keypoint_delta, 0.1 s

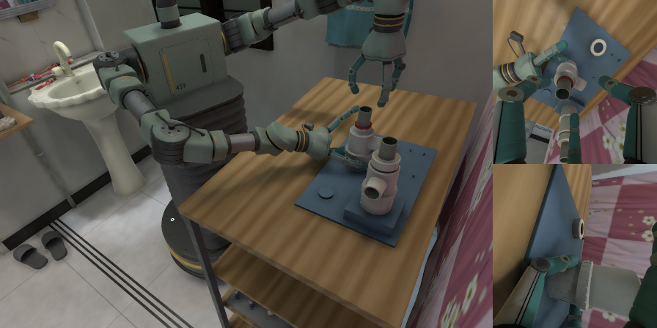R 254 556 727, 95 30 10, 31 -80 -52, 111, tips 0 -3 142, 96 55 128, -67 38 148. L 283 373 706, 0 100 0, 90 0 45, 82, tips 0 49 147, 43 -24 147, -42 -25 147. Base. Camera 1399, -7 63 78, 99 10 0

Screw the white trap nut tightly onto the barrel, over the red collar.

R501500501504488491495512507t500506496i501501498m516491504 L546532529479501533519500466t500500500i501500500m500500500 B500500500
